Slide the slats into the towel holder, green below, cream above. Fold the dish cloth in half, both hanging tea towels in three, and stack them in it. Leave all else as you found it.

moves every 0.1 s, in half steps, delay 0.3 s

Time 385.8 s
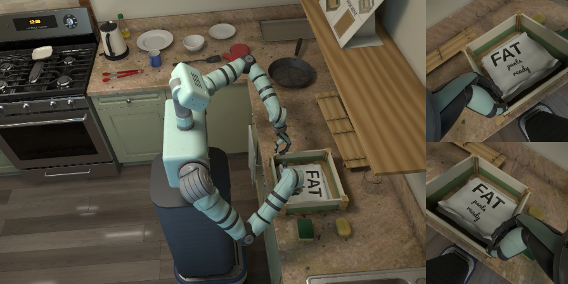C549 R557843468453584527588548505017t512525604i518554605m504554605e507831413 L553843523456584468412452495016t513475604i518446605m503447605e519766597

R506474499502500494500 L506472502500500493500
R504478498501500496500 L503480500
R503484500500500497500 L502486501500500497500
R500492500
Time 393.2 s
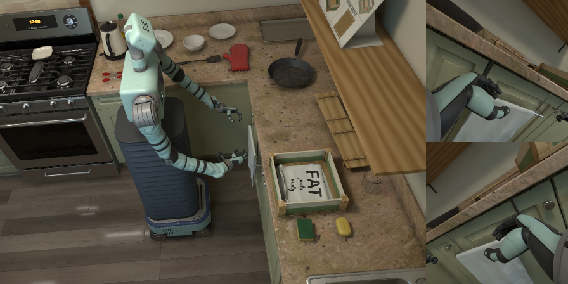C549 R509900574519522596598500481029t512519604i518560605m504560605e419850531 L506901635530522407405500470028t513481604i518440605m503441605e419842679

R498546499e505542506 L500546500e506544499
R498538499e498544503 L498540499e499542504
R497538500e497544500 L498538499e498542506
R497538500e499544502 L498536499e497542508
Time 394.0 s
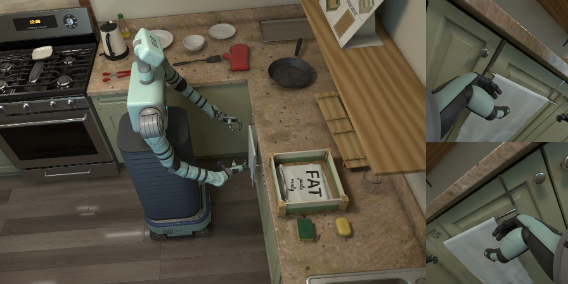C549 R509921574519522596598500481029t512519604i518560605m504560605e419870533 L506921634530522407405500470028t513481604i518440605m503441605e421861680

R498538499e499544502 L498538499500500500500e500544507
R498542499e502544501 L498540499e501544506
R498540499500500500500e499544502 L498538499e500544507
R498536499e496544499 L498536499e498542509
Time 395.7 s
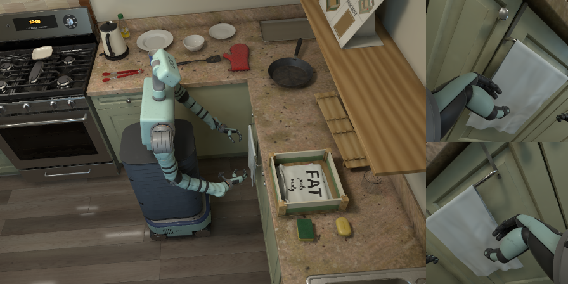C549 R509947574518522596598501481029t512519604i518560605m504560605e417899533 L505947634530522407405500469028t513481604i518440605m503441605e420890685

B502466541
B502461546
B501466540
B500479525
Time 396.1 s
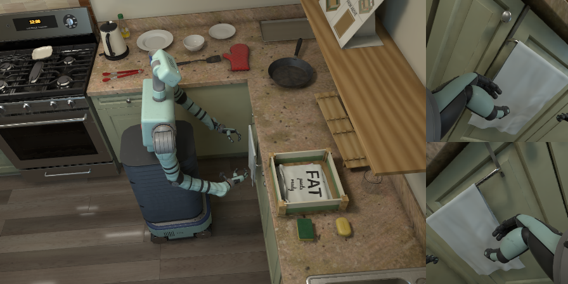C549 R510947575513523596599501486029t512519604i518560605m504560605e420899530 L503947635535521409407499464028t513481604i518440605m503441605e417890681

hold
hold
hold
hold
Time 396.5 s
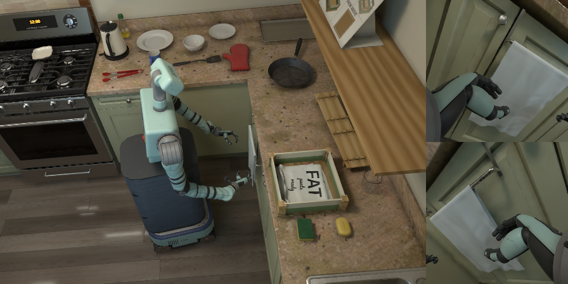C549 R513947571503522598600501496029t512519604i518560605m504560605e428899519 L500947631544523413411500455028t513481604i518440605m503441605e408890669

hold
hold
L498498499
hold
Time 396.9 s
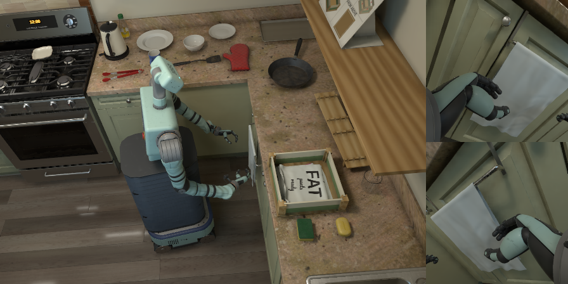C549 R513947573504522597600501496029t512519604i518560605m504560605e428899519 L500947633544522413411499455028t513481604i518440605m503441605e408890669

hold
hold
R498500499 L498500499
R498510499e500512503 L498510499e503510502
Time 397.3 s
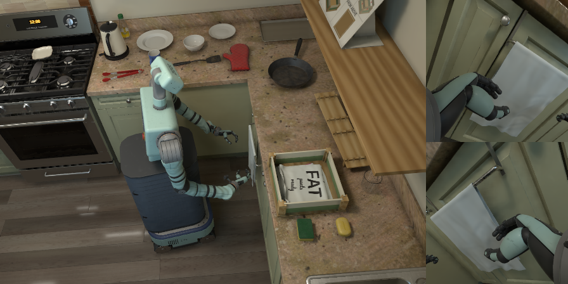C549 R513947573504522597600501496029t512519604i518560605m504560605e428899519 L500947632544522413411499455028t513481604i518440605m503441605e408890669

R498522499e499526504 L498522499e502524507
R498534499e496538502 L498532499e500536510
R498540499499500502500e498544503 L498540499499500502500e502542511
R498548499e501546506 L498548499e505546506
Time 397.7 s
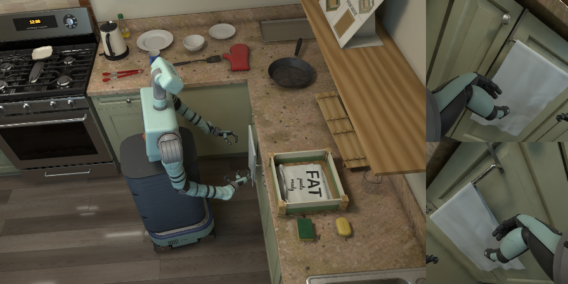C549 R512949573503522597600501496029t512519604i518560605m504560605e428900519 L499949632544522413411499455028t513481604i518440605m503441605e408890669

R498550499e504546505 L498548499500500500500e506548505
R498544499e500546500 L498542499e504546508
R498538499e497546498 L498538499e500544510
R496538499502500501500e496546499 L498538499e500544510
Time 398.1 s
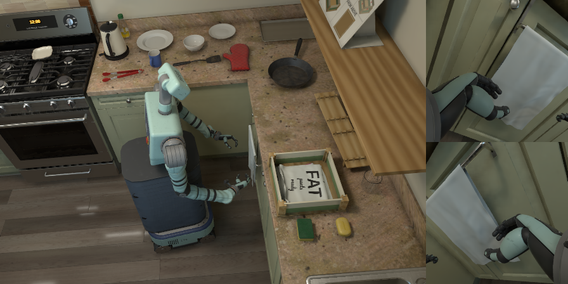C549 R512960573503523597600502496029t512519604i518560605m504560605e428909520 L499960632543522413411498455028t513481604i518440605m503441605e409899671

R498538499e497546500 L498538499e500546510
R498538499e498548499 L498540499e500546510
R498540499e498548499 L498540499e500546510
R498536499e497548498 L498536499500500500500e499546512
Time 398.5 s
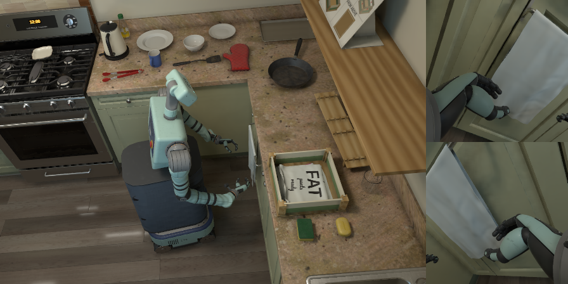C549 R512969573503523597600502496029t512519604i518560605m504560605e427920520 L499969632543522413411498455028t513481604i518440605m503441605e409910673

R500534500e497548498 L498534499e499546512
R500536500e498548496 L498534499e499546512
R500538500e498548496 L498538499e502546511
R498538499e498548496 L500538500e503548510
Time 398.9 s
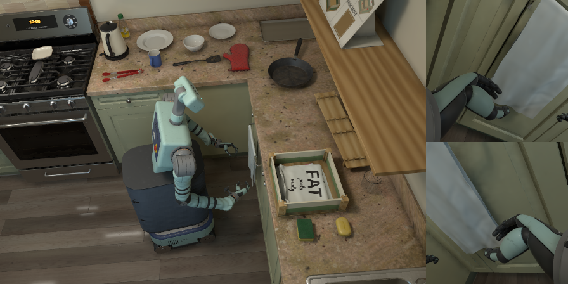C549 R512979573503523597600503496029t512519604i518560605m504560605e427930519 L499979632543522413411498455028t513481604i518440605m503441605e408920675

R498536499e498548496 L500536500e500546510
R500534500e499548494 L500534500e500546513
R500532500501500498500e499548492 L500532500e500546513
R501528498e497548490 L501528498500500497500e499544514
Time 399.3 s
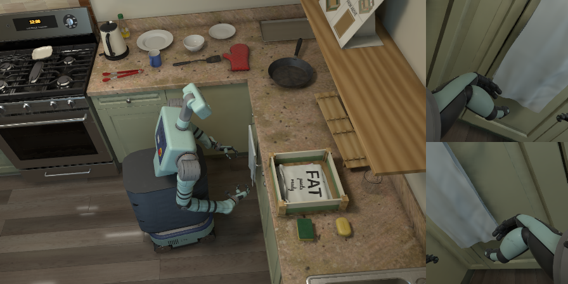C549 R512987573503523597600503496029t512519604i518560605m504560605e426941518 L499987632543522413411498455028t513481604i518440605m503441605e408930678

R503518500501500498500e497546488 L501518498e496540515
R502506501e498528489 L501506498e499524512
R501498498502500497500e502510494 L502496501500500497500
R498496499
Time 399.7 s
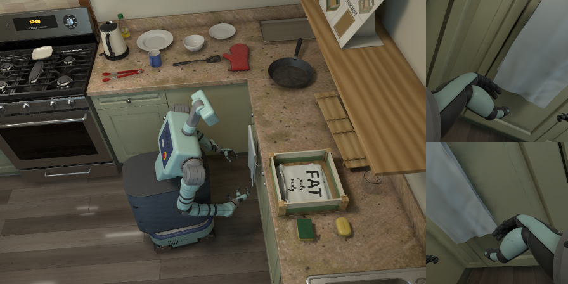C549 R512995573503523597600502496029t512519604i518560605m504560605e425952516 L499996632543522413411499455028t513481604i518440605m503441605e408940681

hold
hold
hold
hold
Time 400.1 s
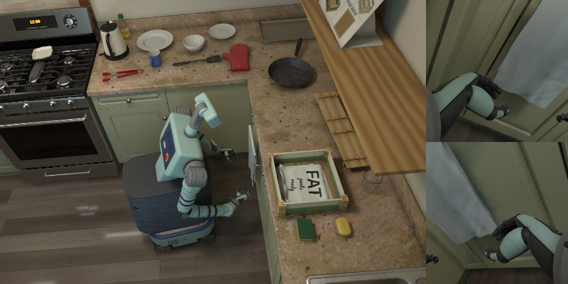C549 R512995573503522598600500497029t512519604i518560605m504560605e424956515 L500995633544522413411500455028t513481604i518440605m503441605e407943682

R498498499 Le487510480
Le476518465
L498498499e476518462
Le479518462
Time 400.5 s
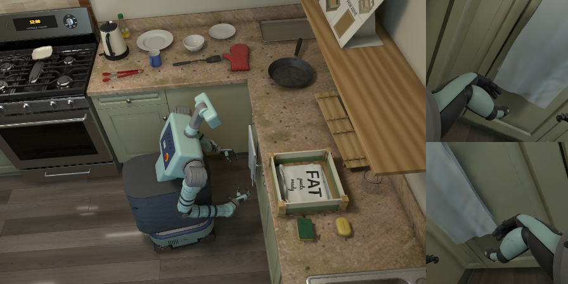C549 R513995573503522598600501497029t512519604i518560605m504560605e424955515 L500996633544522413411499455028t513481604i518440605m503441605e407943682

Le483516460
Le484516458
Le485516454
Le487518450
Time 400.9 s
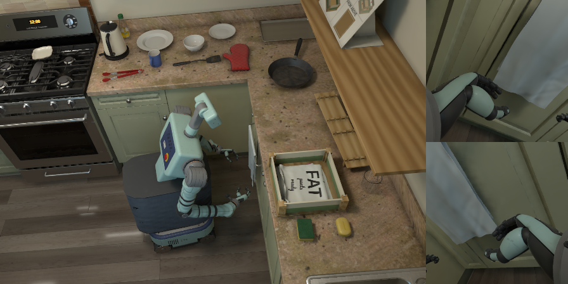C549 R512995573503522598600501497029t512519604i518560605m504560605e424956515 L500995632544522413411499455028t513481604i518440605m503441605e402947674

Le490518447
Le492518441
Le495518434
L500498500e501518428
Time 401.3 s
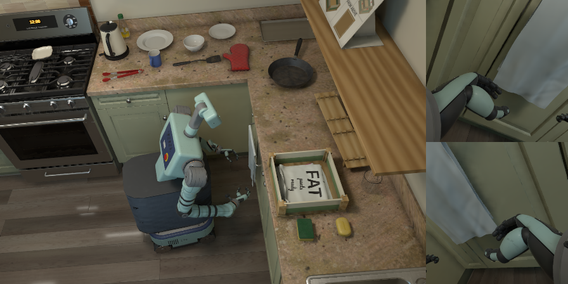C549 R512995573503522598600501497029t512519604i518560605m504560605e424955515 L500995632543521413411499455028t513481604i518440605m503441605e398950664

Le505512446
hold
L498498499
hold
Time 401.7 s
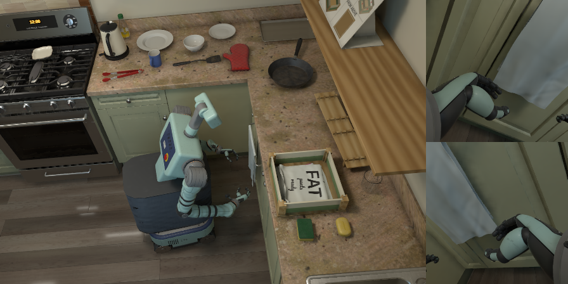C549 R512996573503522598600501497029t512519604i518560605m504560605e424956515 L500996632544521413411499455028t513481604i518440605m503441605e396954650

hold
R504498498500502500500 L505498506501502498500
R508498496500506500500e505502494 L513498512501504498500
R512498494498508499500e507502490 L521496518500506500500
R517498490498508499500e509502494 L529496524502508501500
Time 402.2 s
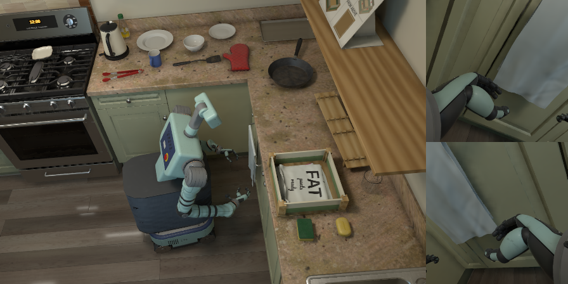C549 R512996573503522598600501497029t512519604i518560605m504560605e424955515 L500996632543522413411499455028t513481604i518440605m503441605e397954647

R523496490500510500500e515502494 L537496530503510500500
R529498492500512500500e519504492 L545496534501512498500
R532498497501512498500e524508491 L550496527500510500500
R533498500501508498500e529508492 L553498520500508500500
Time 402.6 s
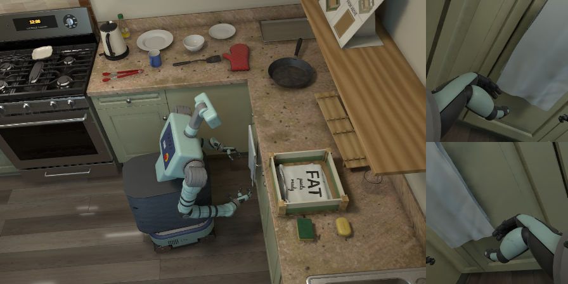C549 R515996572508522597600500492029t512519604i518560605m504560605e426956513 L503996636540522411409500459028t513481604i518440605m503441605e402955653

R529498502500506500500e526506499 L549498512502506501500
R523498502500506500500 L540496503502504501500
R518498503500504500500 L530496500
R512498501 L520498500
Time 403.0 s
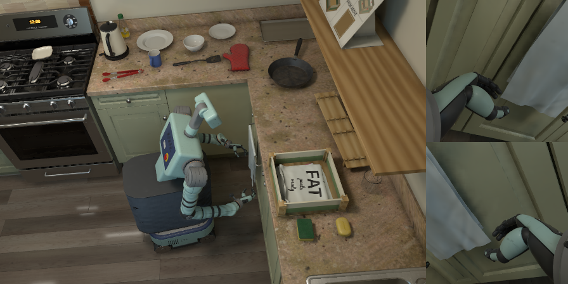C549 R522996571515522596599500484029t512519604i518560605m504560605e430957511 L513996642533522408406500466028t513481604i518440605m503441605e415956661

L511498498
R500496500 L502496497501500498500
R500496500 L498496499
hold
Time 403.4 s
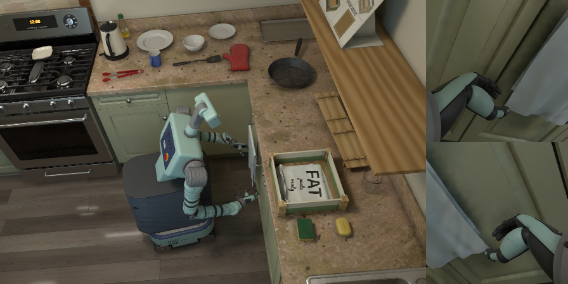C549 R527996571518522596598500481029t512519604i518560605m504560605e434958512 L522996643530522407405500469028t513481604i518440605m503441605e423956662

hold
hold
R500498500
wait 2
R500496500
R499496504 L501496496
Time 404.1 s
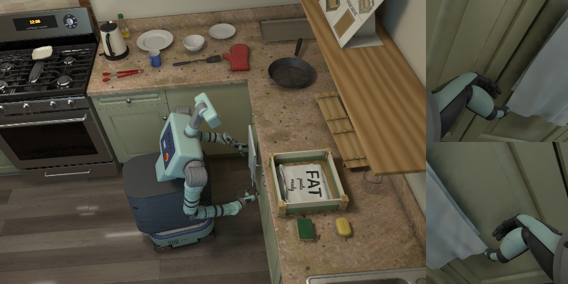C549 R528996571518522596598500481029t512519604i518560605m504560605e434958512 L523996643530522407405501469028t513481604i518440605m503441605e424956662

R501498508 L502496491
R500498510 L501496488
R500496510 L501498488
R500496510 L501498488
R500498510 L501498488
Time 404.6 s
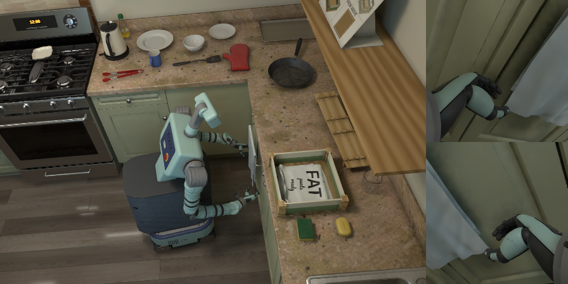C549 R528996572518522596598500481029t512519604i518560605m504560605e434958513 L523996642530522407405501469028t513481604i518440605m503441605e424956662

R499498512 L501496488499502502500
R499498512 L501496488
R500498510 L501498488500500500500
R500498510 L501498488
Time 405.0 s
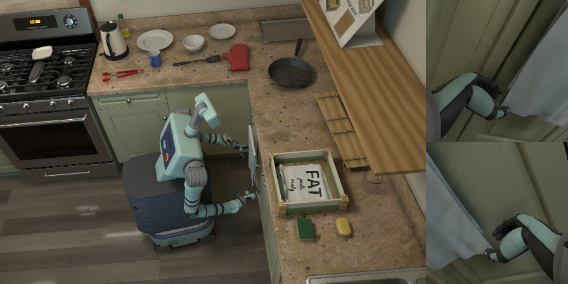C549 R528996575518522596598500481029t512519604i518560605m504560605e435958515 L524996640530522407405501469028t513481604i518440605m503441605e424956661

R500496510 L501496488
R500496510 L501496488
R500498510 L501498488
R500498510 L501498488
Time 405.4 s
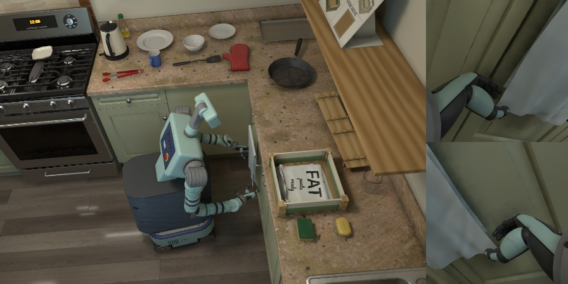C549 R528996577518522596598500481029t512519604i518560605m504560605e435958516 L524996637530522407405500470028t513481604i518440605m503441605e424957660

R500496510 L501498488
R498496509 L501496488
R498498509 L500496490
hold
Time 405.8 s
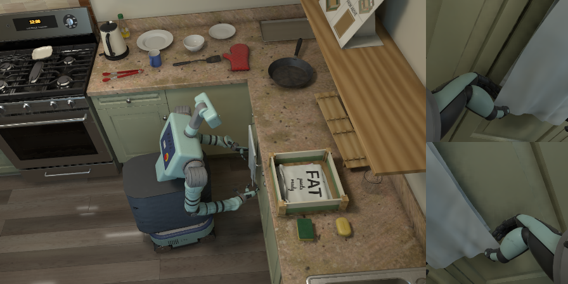C549 R529996579518522596598500481029t512519604i518560605m504560605e435958518 L524996635530522407405500470028t513481604i518440605m503441605e424957659

hold
hold
Rt500504500i500497500m500495500 Lt500495500i500503500m500504500
hold
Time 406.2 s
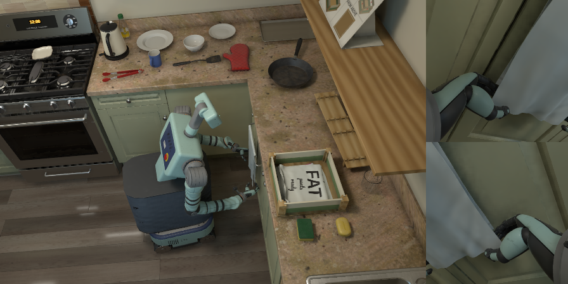C549 R529996582518522596598500481029t512519604i518560605m504560605e436959519 L525996633530522407405500470028t513481604i518440605m503441605e424957658

Rt500504500i500497500m500495500 Li500503500m500504500
Rt500503500i500497500m500495500 Lt500496500i500503500m500504500
Rt500503500i500497500m500495500 Li500503500m500504500
Rt500503500i500497500m500495500 Lt500496500i500503500m500504500
Rt500503500i500497500m500495500 Lt500496500i500504500m500504500
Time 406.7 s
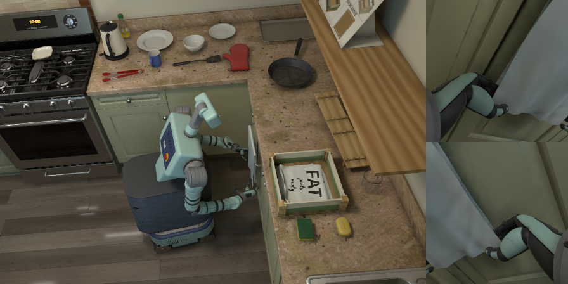C549 R529996581518522596598500481021t513523604i517556605m504555605e436959519 L525996633530522407405500470019t513476604i518444605m503445605e424957658

Rt500503500i500497500m500495500 Lt500496500m500504500
Rt500503500i500496500m500495500 Lt500496500i500504500m500504500
Rt500504500i500496500m500495500 Lt500496500i500504500m500504500
Ri500496500m500496500 Lt500496500i500504500m500504500
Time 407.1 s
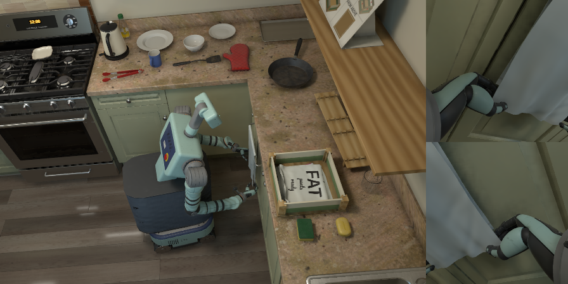C549 R529996581518522596598500481012t513526604i517553605m504548605e436959519 L525996633530522407405500470010t513472604i518448605m503450605e424957658

Rt500504500i500496500m500497500 Lt500496500i500504500m500505500
Rt500504500i500496500 Lt500496500i500504500m500505500
Rt500504500i500496500m500495500 Lt500496500i500504500m500505500
Rt500504500i500496500 Lt500495500i500505500m500505500
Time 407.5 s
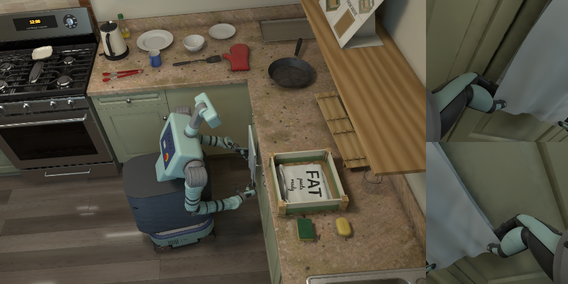C549 R529996581518522596598500481003t513530604i517548605m504543605e436959519 L525996633530522407405500470001t513467604i518452605m503455605e424957658

Rt500504500i500495500 Lt500493499i500506499
Rt500506500i500495499 Lt499494499i500507498m501504499
Rt500507500i500494499 Lt500492497i499506498m501504498
Rt500507498i500496499m500496498 Lt501481493i498513495m501508496
